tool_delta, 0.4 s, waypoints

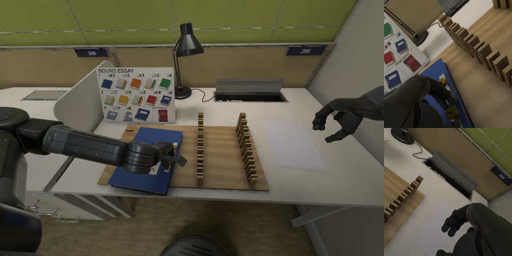R 365 296 263, 0 100 0, 5 0 100, 30, tips 15 25 124, 24 69 125, 7 69 126, -10 40 66, -21 39 59. L -107 496 293, 1 100 0, -15 0 -99, 27, tips 15 -26 124, 24 -68 125, 6 -67 125, -10 -40 66, -22 -39 59. Base. Head 13 40. Camera 561, -2 72 70, 100 2 0

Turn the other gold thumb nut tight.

R499500500500500500501t500500500i500500500m500499500r500500500l500500500 L501499500500499406501t500499500i500499500m500500500r500500500l500500500 B500500500 E500500
